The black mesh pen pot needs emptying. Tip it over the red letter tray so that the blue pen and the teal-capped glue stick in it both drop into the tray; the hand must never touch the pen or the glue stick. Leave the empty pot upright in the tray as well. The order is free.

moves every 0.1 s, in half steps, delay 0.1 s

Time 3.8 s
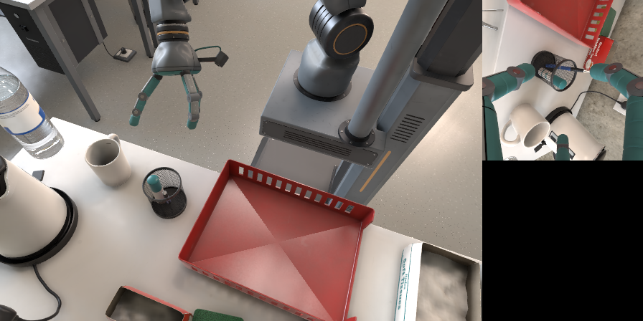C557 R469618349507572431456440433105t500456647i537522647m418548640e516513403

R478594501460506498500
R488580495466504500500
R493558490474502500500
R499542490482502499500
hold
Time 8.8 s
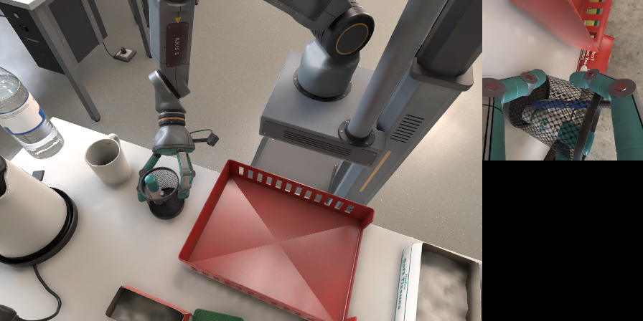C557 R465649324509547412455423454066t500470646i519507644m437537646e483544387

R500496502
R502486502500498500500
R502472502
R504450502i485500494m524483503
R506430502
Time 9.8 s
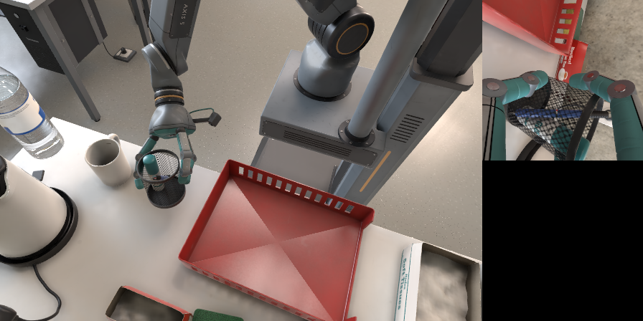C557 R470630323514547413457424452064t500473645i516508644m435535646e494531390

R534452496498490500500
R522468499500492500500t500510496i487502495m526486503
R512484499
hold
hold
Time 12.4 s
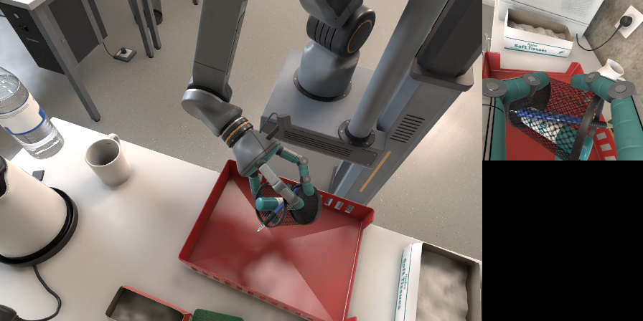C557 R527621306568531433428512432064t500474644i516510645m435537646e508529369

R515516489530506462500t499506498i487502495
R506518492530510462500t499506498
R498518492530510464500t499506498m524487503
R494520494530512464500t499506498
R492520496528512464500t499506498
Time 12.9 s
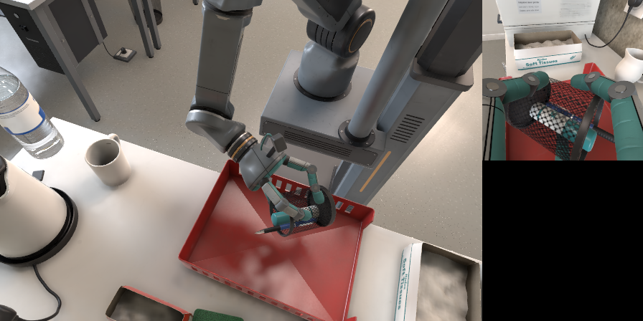C557 R531624303573525436433545441064t500474644i516510645m435537646e506535363

R492520496528512464500t499506498
R492520496530510466500t499506498
R492518496530508466500t499506498
R494516498530508468500t499506498m524487504
R494512498528508468500t499506498
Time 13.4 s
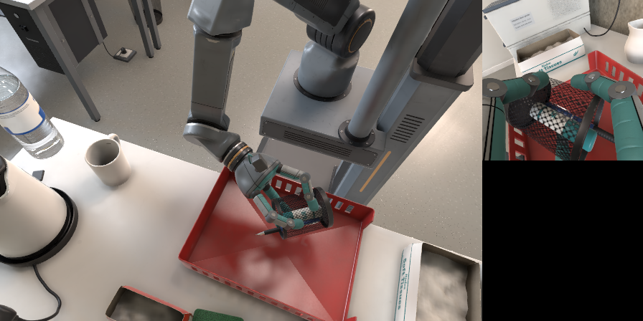C557 R529629302574521436444572459064t500474645i516510645m435537645e502541360

R496510498528508470500t499506498
R496508498526508472500t499506498
R498504498527508474500t499506498
R500500500525508476500t499506498
R504496500525506478500t499506498
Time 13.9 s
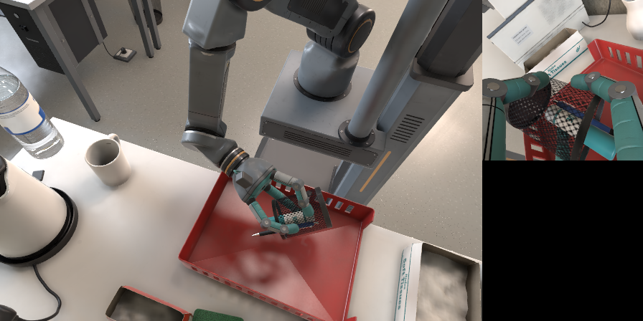C557 R528631301574518435459588478064t500474645i516510645m436538645e499545358

R506494502523506481500t499506498
R508492502521504481500t499506498m523487504
R508492504519504483500t499506498
R508492504517504485500t499506498
R506494504513504487500t499506498
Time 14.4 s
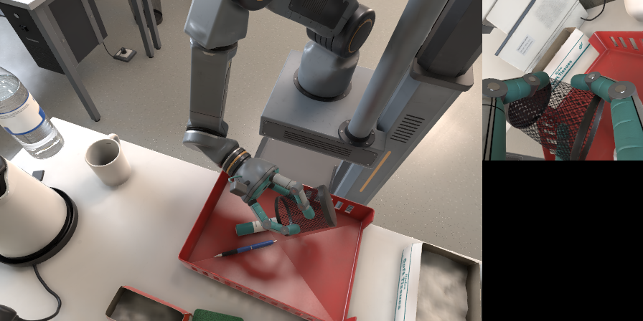C557 R529631301574518435472596494064t500474645i516510645m436538645e500544358

R504494502510502491500t499506498
R502496502t499506498
Rt499506498
Rt499506498
Rt499506498
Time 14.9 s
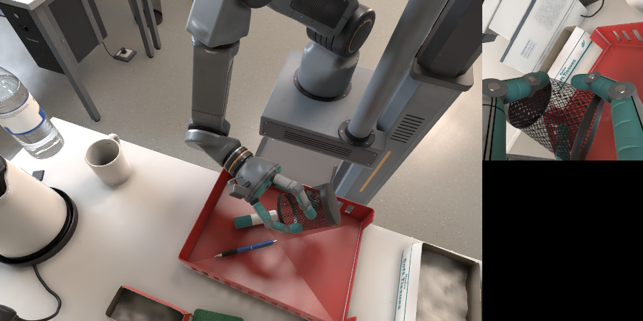C557 R530630301574518435478597501064t500474645i516510645m436538645e501544358

Rt499505498
Rt499505498
Rt499506498
Rt499506498
Rt499506498
Rt499506498
Rt499506498
Rt499506498
Rt499506498
Rt499506497
R500498504492498506500t499506497m523486503
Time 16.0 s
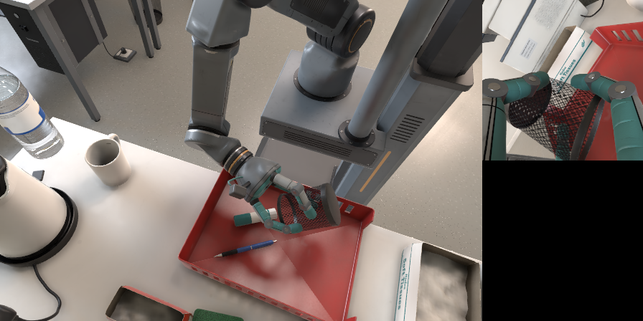C557 R530630301574518435478597501064t500474645i516510645m436538645e501544358

R500498502479496519500t499505498
R500498502460490534500t499505498
R500498502441486552500t499506498
R500498502426482565500t499506498
R500498502414480575500t499506498
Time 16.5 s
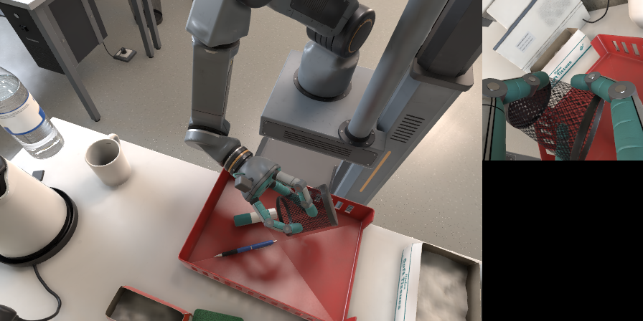C557 R530630302574518435463591482064t500474645i516510645m435537645e501544358

R500498502409478580500t499506498
R500498502407478582500t499506498
R500498502410478578500t499506498
R500496502418480571500t499506498
R506498500434482562500t499506498
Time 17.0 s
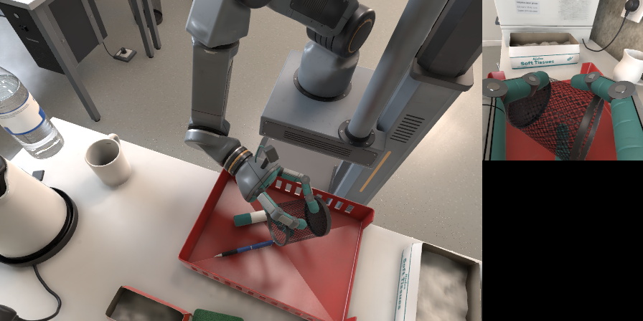C557 R530630302574517435433532433064t500474645i516510645m435537645e500544358

R514502495451484553500t499506498
R523506489467484546500t499506498
R527508486476484541500t499506498m523488504
R529508486478484539500t499506498
R529508486480484539500t499506498
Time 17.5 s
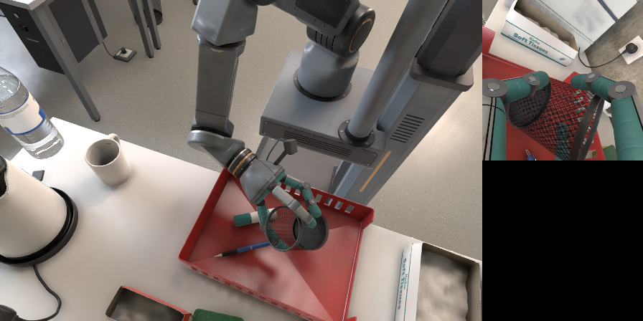C557 R533631300575523437441480422064t500474645i516510644m435537645e504542357

R529508488478482537500t499506497m524487503
R527510486478482537500t499506497
R527510486478480537500t499506498
R525510486480480537500t499506498m523488504
R525510486480478537500t499506498
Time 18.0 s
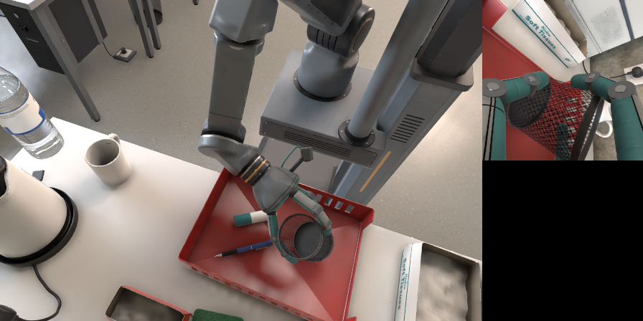C557 R539634297574534442459454421064t500474645i516510644m435537645e510539354

R525512488480478537500t499506498
R525512486480476535500t499506498m524487503
R523514487480476535500t499506498
R521518487480474533500t499506498
R521528489480474531500t499506498m523488504
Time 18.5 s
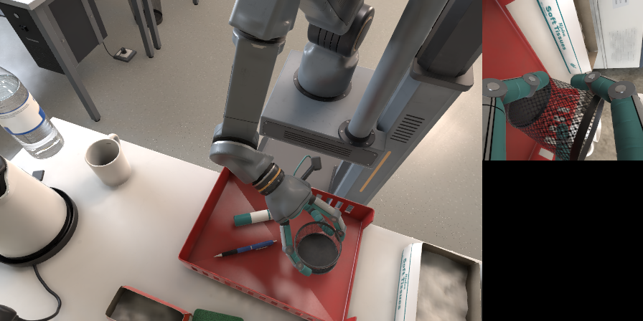C557 R544637294573546449487436424064t500474645i516510644m435537645e516536352

R517536491481478525500t499506498
R512544493487486519500t499506498
R506542498t499506498m524487504
R502534500t499506498
R500522502498498502500t499506498
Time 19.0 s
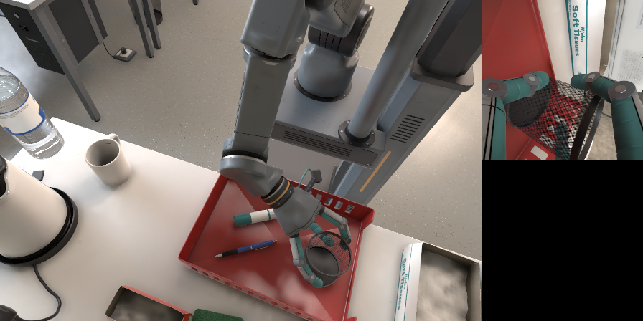C557 R547645292571552453508428431064t500474645i516510644m435537645e518540347

Rt499506498
Rt499506498
Rt499506498
Rt499506498
Rt499506498
Rt500490500i504503499m499501501
Rm491505497
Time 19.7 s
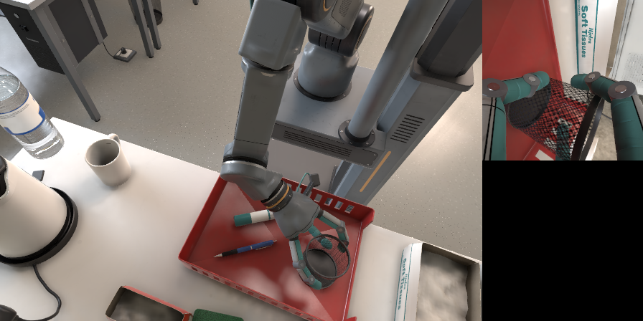C557 R547648292571553453510427432064t500474645i516510645m436538645e518542346

Rt500490500i504503499m490506496
Rt500489500i504503499m490505495
Rt500491501i507504501m495503498
Ri510505503m499500501
Ri510505503m501499502
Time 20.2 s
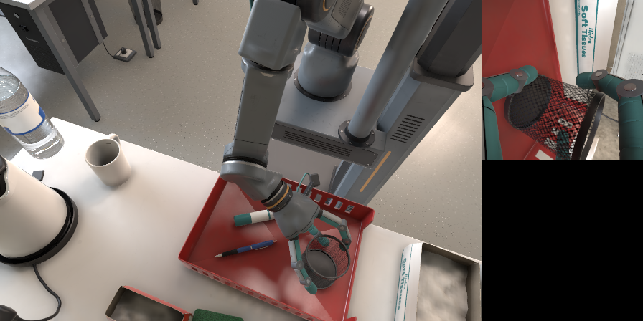C557 R547648292571553454509427432089t500458645i523514643m424544641e517542346

Rt500499501i510505502m500499502
Ri509505501m499500500
Rm497501499
Ri504502500m497502499
hold
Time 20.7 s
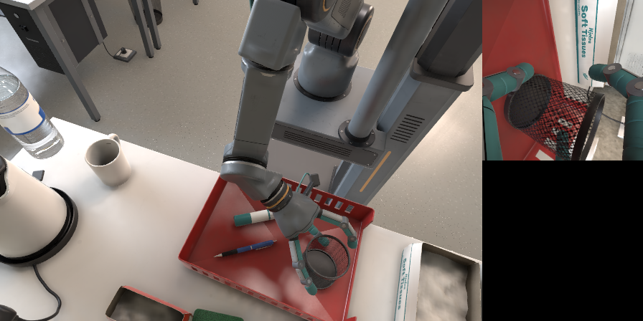C557 R547648292571553454509427432102t500455647i537521647m423544643e517542346

Rm497502499
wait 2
R492484508t500478500i519511500m523487506
R483466517t500466500i529517500m513492506
R470440530t500471500i527516500m505497503
R458422539i516509498
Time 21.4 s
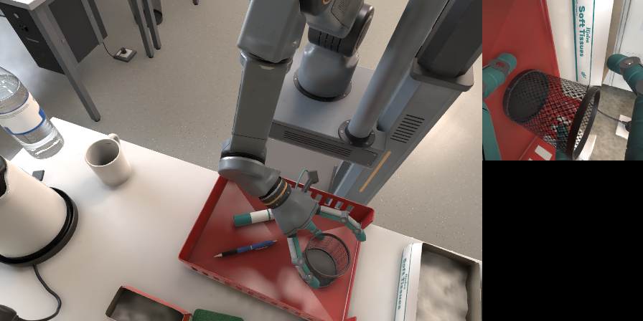C557 R545645293571553453509427432130t500428648i560535648m433539647e517540347

R450410541t500493499i506504499
R446406541
R444404541t500498500
R446406539
R454420535
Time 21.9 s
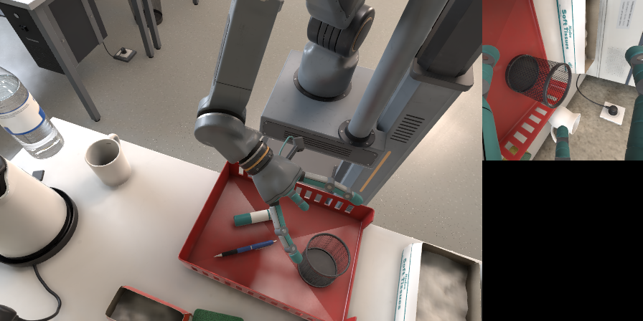C557 R535627302571553453509427432142t500417647i571541647m429541646e517528361

R464436528
R479460517
hold
hold
hold
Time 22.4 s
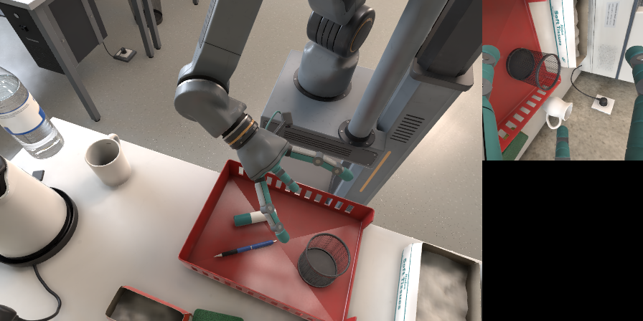C557 R529617306571553453509427432142t500418647i571541647m429541646e518522370

R500498502
hold
hold
hold
hold
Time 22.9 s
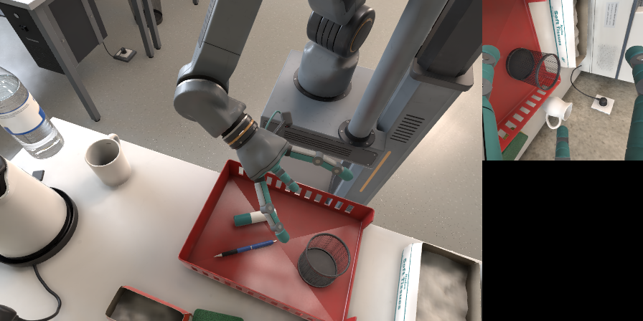C557 R529617306571553453509427432142t500418647i571541647m429541646e518522370

hold
hold
hold
hold
hold
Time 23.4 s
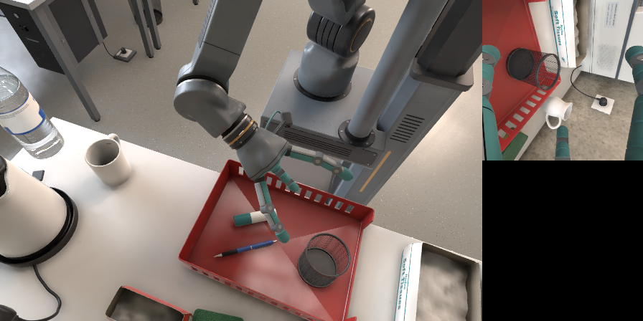C557 R529617306571553453509427432142t500418647i571541647m429541646e518522370

done
